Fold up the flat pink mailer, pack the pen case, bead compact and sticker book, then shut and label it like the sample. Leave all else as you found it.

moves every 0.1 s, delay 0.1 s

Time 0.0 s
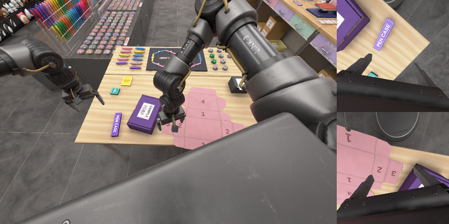C559 R502645316500600500406500465110e533533348 L398632338500600500406500465110e375540286 E479558

hold
R500500502500506500500e505505502 L501501498500506500500
R500500505500517500500e512511505 L504502495500516500500
R500500509500528500500e515510506 L506504492500528500500
R501500512500536500500e518513506 L509505491500537500500
R500500514500543500500e519512506 L510506488500543500500
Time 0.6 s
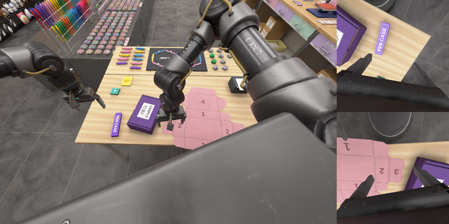C559 R502645318500600500400500492110e536536350 L400633336500600500400500493110e375540285 E479558

R500500515500547500500 L511506487500547500500
R500500516500550500500 L511506486500550500500
R500500516500551500500 L511507485500551500500
R501500516500551500500 L511507486500550500500e503493501
R500500516500550500500 L511507487500550500500e503492501
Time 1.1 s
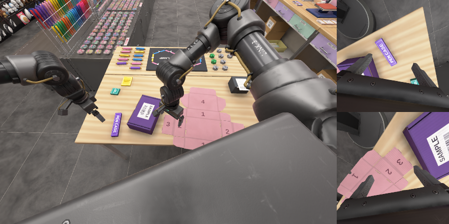C559 R502645327500600499436500577110e546540352 L406637328500600500436500577110e375537285 E479558

R500500516501550500500 L512507486500551500500e504493502
R500499516501550500500 L512507486500551500500e504494502
R500500516500551500500 L511507486500550500500e501501501
R500500516499551501500 L511507486501550499500e498506499
R499500516499551501500 L512507486501551499500e496505498
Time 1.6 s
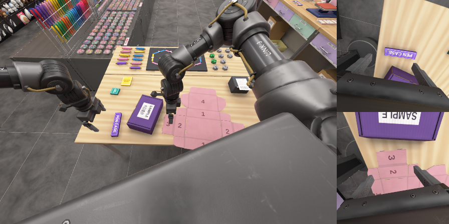C559 R502645335500600500512500599110e550542353 L411640322500600500512500599110e376534286 E479558

R500500516498551501500 L511507486502551499500
R500500515498548502500 L511507487502548499500e493509496
R500500514498544502500 L511507488502545498500
R499500512499538501500e509503501 L509506490501538498500
R499500510499530501500e505501500 L507504492501530499500
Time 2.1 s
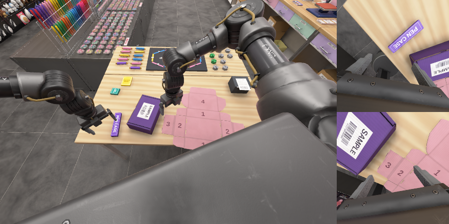C559 R502645343496600498586505551110e557546353 L417644314504600502586495551110e374539284 E479558

R500500506499519500500 L504502494501519500500e497505498
R500500502500509500500 L503501497500509500500e498506499
hold
hold
hold
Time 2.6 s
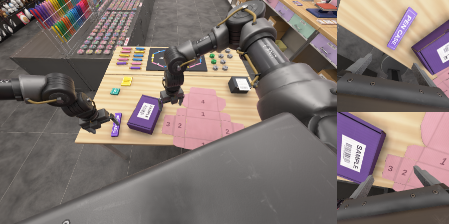C559 R502645345495600499594505535110e558546353 L418645313505600502594495535110e373540284 E479558

B500500503
B500500510
B500500521
L498500499 B500500533
B500500543
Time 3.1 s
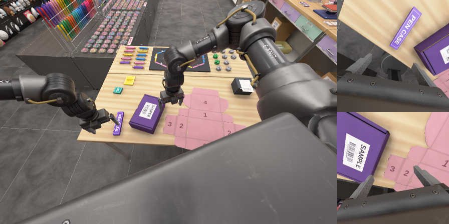C559 R502645345495600498593505535110e559546352 L418645313505600501593495535110e374540286 E479558

B500500552
L499500499 B500500560
R499500500 B500500567
B500500573
R499499499500499500500 L499500499 B500500578
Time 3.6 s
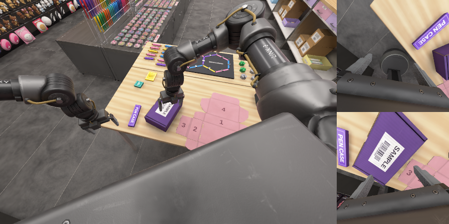C559 R502645345495600498593505535110e561546351 L418645313505600501593495535110e375540287 E479558

R499499499 B500500582
B500500584
B500500582
B500500582
B500500580
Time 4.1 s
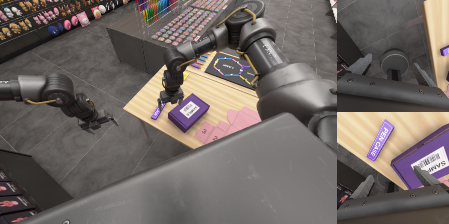C559 R502645345495600498593505536110e562546351 L418645313505600502593495535110e375540288 E479558

B500500575
B500500571
B500500564
L501499500 B500500556
B500500547
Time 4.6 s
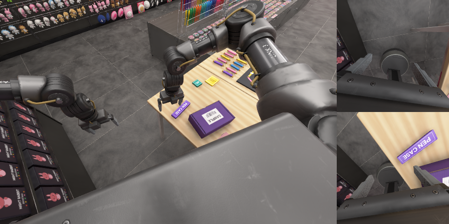C559 R502645345495600498593505536110e558546353 L418645313505600502593495535110e373540284 E479558

R502500500 B500500537
B500500527
B500500516
R502500500500501500500 L502500501 B498500506
B489500501
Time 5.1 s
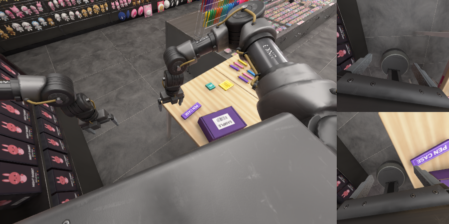C559 R502645345495600498593505536110e558546353 L418645313505600502593495535110e373540284 E479558

B474500499
B458500499
B448500499
B444500500
B447500500
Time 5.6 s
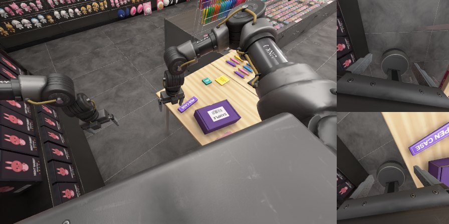C559 R503645344495600498593505535110e558545354 L418645312505600501593495535110e373540286 E479558

B455500500
R498503505499500500500 B471500500
B488500500
B498500496
B501500490
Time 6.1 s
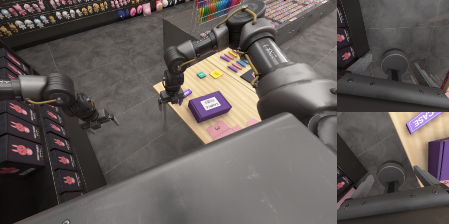C559 R502645345495600498593505535110e558546354 L418645313505600502593495535110e373540285 E479558

B500500481
R502499498 B500500473
B500500466
R502500500 B500500459
L501501502 B500500453
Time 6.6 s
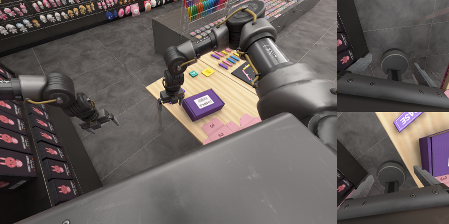C559 R502645345495600498593505535110e556546354 L418645313505600502593495535110e372540283 E479558

B500500446
B500500441
R502500499 B500500435
B500500429
R501500500 B500500425
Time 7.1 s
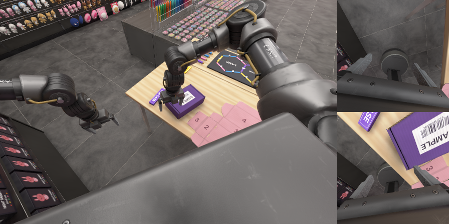C559 R503645345495600498593505535110e555546355 L418645313505600502593495535110e372540281 E479558

B500500422
B500500418
L501499500 B500500415
B500500414
B500500413
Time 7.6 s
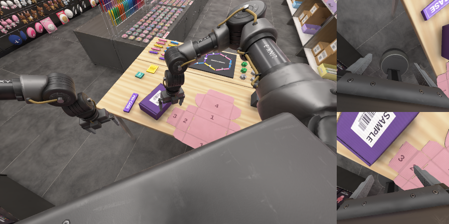C559 R503645345495600498593505535110e559546353 L419645313505600501593495535110e374540285 E479558

B500500412
B500500413
B500500414
B500500416
B500500417
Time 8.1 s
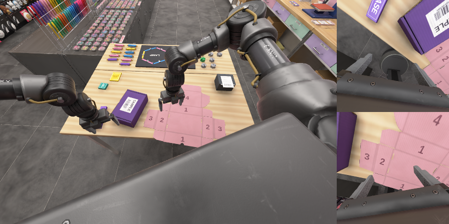C559 R503645345495600498593505535110e555546355 L418645313505600501593495535110e372540280 E479558

B500500421
B500500425
B500500429
L499500499 B500500433
B500500439
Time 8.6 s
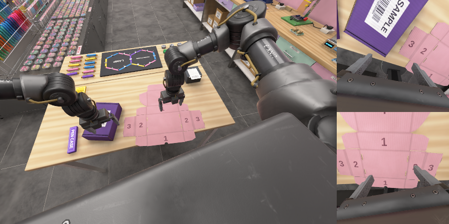C559 R503645345495600498593505535110e556546354 L418645313505600501593495535110e372540281 E479558

B500500444
B500500451
B500500458
L499500499 B500500464
R499500499 B500500472
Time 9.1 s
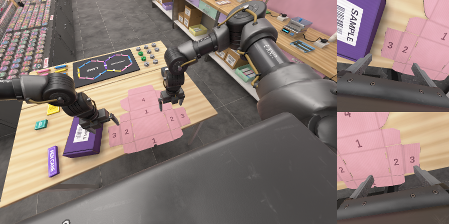C559 R503645345495600498593506535110e557546354 L418645313505600501593495535110e373540283 E479558

B500500480
B500500487
R498499500 L499500499
hold
hold
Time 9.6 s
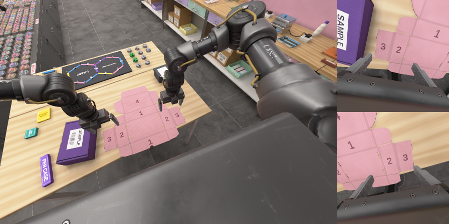C559 R502645345495600498593505535110e558546353 L418645313505600501593495535110e373540284 E479558

hold
hold
hold
E508498
E531494
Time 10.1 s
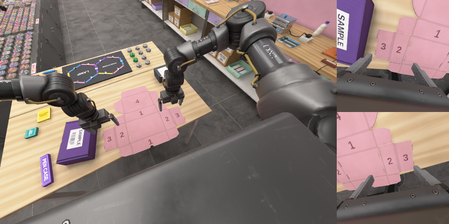C559 R503645345495600498594505535110e559546353 L419645313505600502594495535110e373540285 E479558

E559488
E579484
E577484
E554489
hold
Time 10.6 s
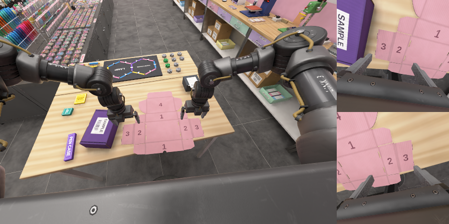C555 R539646336495600500600505503110e595547325 L449646334505600500600495503110e398541321 E498554

hold
hold
hold
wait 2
R506506500 L495510499
R513514500 L490522499
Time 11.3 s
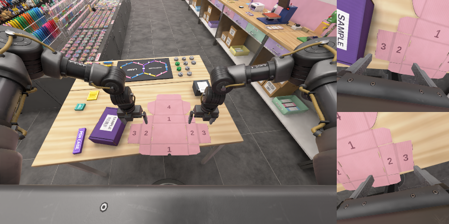C555 R543647334495600500600505499110e599548321 L454647335505600500600495499110e401542325 E500554

R517523501 L488535500e489535498
R517529501e507511498 L490542500e491541497
R515536501e506524496 L492547499e497541498
R511539501 L494545500e501533498
R508540500 L497539500
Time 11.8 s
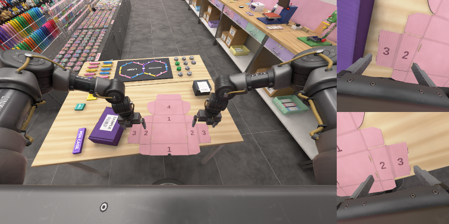C555 R551658335495600500600505499110e603554320 L449664335505600499600495499110e398557324 E500554

R505537500500499500500 L500530500e502526497
R502530499 L501519500e499521496
R500523499 L499512500e497515496
R500515500 L499506500
R500510500 L500503499
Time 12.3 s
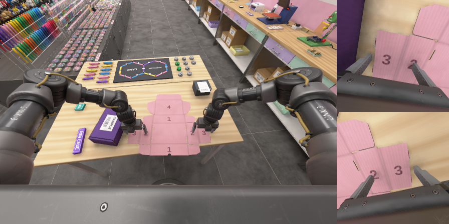C555 R553676334495600499600505499110e602567319 L448678335505600500600495499110e399569323 E500554

R501506500
R500504500
hold
hold
hold
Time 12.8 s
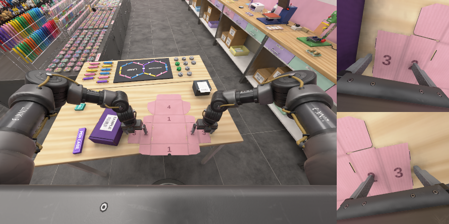C554 R553679335496600500600504499110e601569319 L448679336504600500600496499109e400570323 E500554

R496501500 L504501500
R493500500 L507499500
R491499500 L509499500
R493499500 L506499500
R495495500500500502500 L504495499500499498500
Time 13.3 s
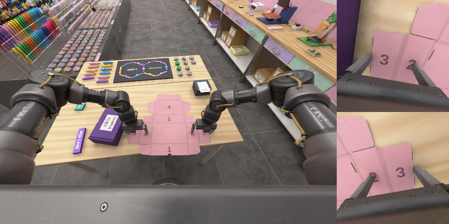C555 R551678334496600500600504499110e599570319 L450678335504600500600496499110e401570323 E500554

R494490500500500504500 L505490499500500496500
R493485500500500505500 L506485500500500495500
R493484499500500506500 L507483501500500494500
R491482500500500507500 L510482500500500494500
R489481500500500507500 L511481500500500493500
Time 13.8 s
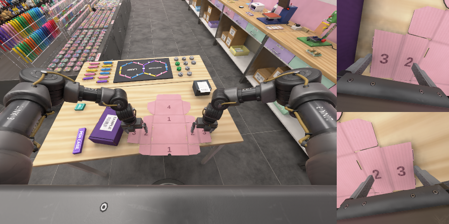C555 R551674334492600500600508499110e602567319 L450674335508600500600492499110e397567323 E500554

R486481500500500507500 L513481500500500493500
R485482500500500507500 L515482501500500493500
R485485500 L515486500
R488491500 L512491500
R501500500500499501500 L499500500500501499500
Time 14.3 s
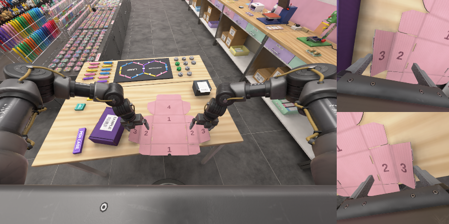C554 R547665335485599500599515499110e606562318 L454665335515599500599485500110e394563322 E500554

R514510500500500498500 L485510500500501501500
R519521500500500496500e500507499 L480521500500500504500
R515527500500500495500 L484528500500500506500
R508527501500500495500 L492528500500500505500
R503523501 L499523500500500503500
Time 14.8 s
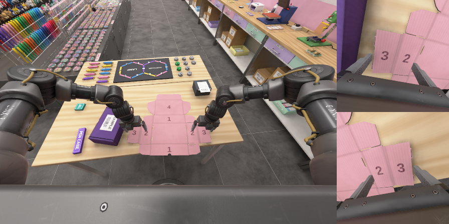C555 R553673334491600500600509499110e604566318 L449673335509600499600491499110e396568322 E500554

R495513500 L505512500
R491502499 L509502499e510500504
R490490499501500501500 L510490499501500498500
R491482499501500503500 L509482500501500496500
R487476500500500506500 L513476501500500494500
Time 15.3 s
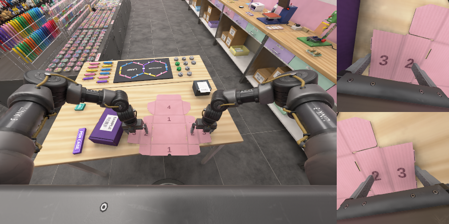C555 R551677334493600500600507499110e601568319 L450677335507600500600493499110e399569322 E500554

R485474500500500506500 L515474500500500494500
R482472500500500506500 L518472500500500494500
R480471500500500506500 L519471500500500494500
R478472500 L522472500
R475473500 L525473500
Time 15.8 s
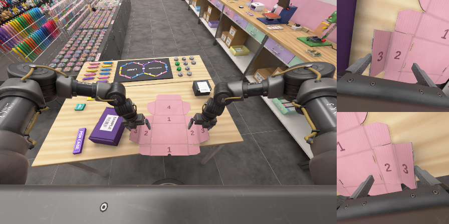C555 R543662334484599500599516499110e603560319 L458662335516599500599484500110e396561323 E500554

R472477500 L528477501
R470481500e478488510 L530481501e523488509
R473486500e478490509 L528486500e522489508
R476490499e481494507 L524489500
R482495500e485498505 L518495500
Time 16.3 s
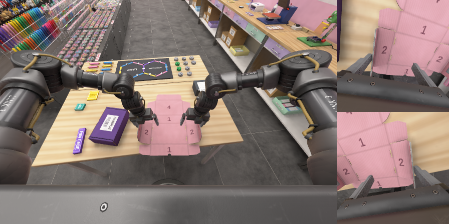C555 R530652335484599500599516499110e593554324 L472652335517599500599483499110e407555327 E500554

R489500499 L511500500
R508505500 L492506500
R528512500 L472512500
R539521501500500499500 L461521500500500501500
R540527501500500497500 L460527500500500504500
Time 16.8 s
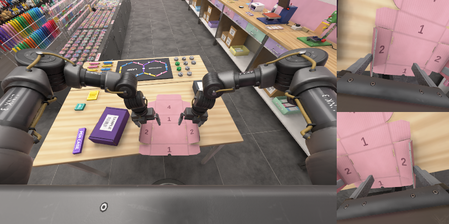C555 R533654335484599500599516499110e598557322 L468654335517599500599483499110e402557325 E500554

R540528503500500494500 L460528502500500507500
R538523508500500492500 L463523508500500508500
R527515527500500494500e495501502 L472515526e503502501
R516509546e484500507 L483509546500500502500
R506506558 L493506558
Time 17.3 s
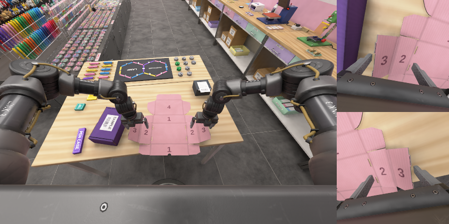C554 R550665339493600500600507499110e601561320 L451665340507600500600493499110e398561324 E500554

R499509555500500500475 L500508555500500500475
R490513536 L509512536
R483517515501500500460 L517517515501500501460
R476521501501500500460 L524522502501500501460
R474522499501500500471 L527523499501500500474
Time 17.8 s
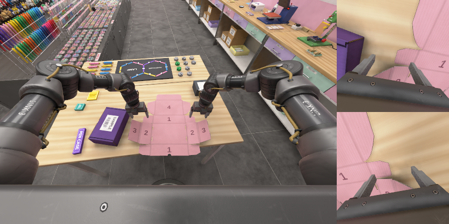C555 R547672360493600500600507499082e585567324 L454672361507600499600493499079e415567327 E500554

R481519499 L519519499
R491512500 L509512500
hold
hold
R500501499500500500500
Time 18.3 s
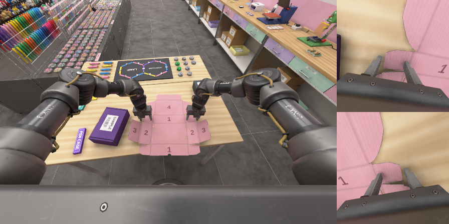C555 R541679360493600500600507499060e580572325 L461679361507600500600493499060e420572328 E500554

hold
hold
R497500499 L503500500
R495500499 L506500500
R494500499 L508500500
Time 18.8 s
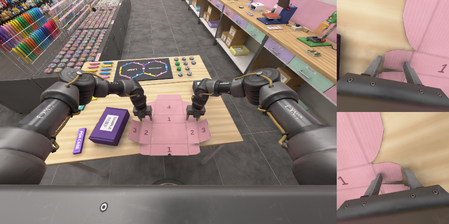C555 R540679360493600500600507499060e579572325 L461679361507600500600493499060e420572328 E500554

R495500500 L506500500
R497497500500500501500 L503497500500500499500
R497492500500500503500 L502492500500500497500
R497487500500500506500 L503487500500500494500
R496484500500500509500 L504484500500500491500
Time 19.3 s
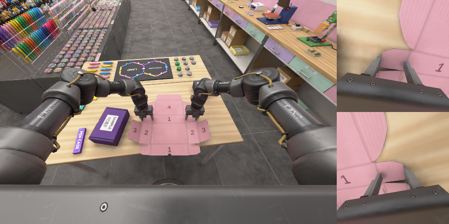C555 R539677360491600500600509499061e581570325 L463677361509600500600491499061e419571327 E500554

R494481500500500511500 L507481500500501489500
R490479500500500512500 L510479500500501488500
R486479500500500511500 L514479500500500490500
R482481500500500508500 L518481500500500492500
R476485500 L524485500
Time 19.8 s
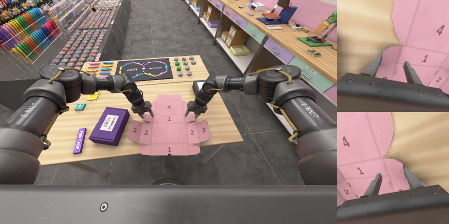C554 R536669360477597501597523499062e590567323 L466668361523597500597477499062e410568327 E500554

R472489500 L528490500
R468495500 L532495500
R468501500499499503484e481501504 L532501500499501497484
R472507500499499504500 L528507500499501496500e515507502
R477512500499499505470 L524512500499500495470e510509500
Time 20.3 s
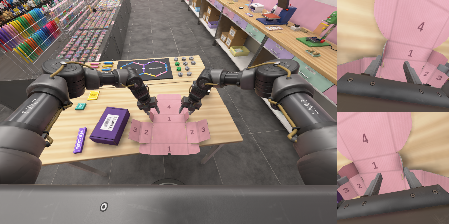C554 R525660362475597501597525499060e584563327 L477660362525597500597475499060e417564330 E500554

R482516500499500505500 L518515500500500495500
R485516500500500506485 L515516500500500494485
R487515500500500507500 L513515500500500493500
R489514500501500507500 L511514500500500493500
R490516499500500507500 L510515499500500493500
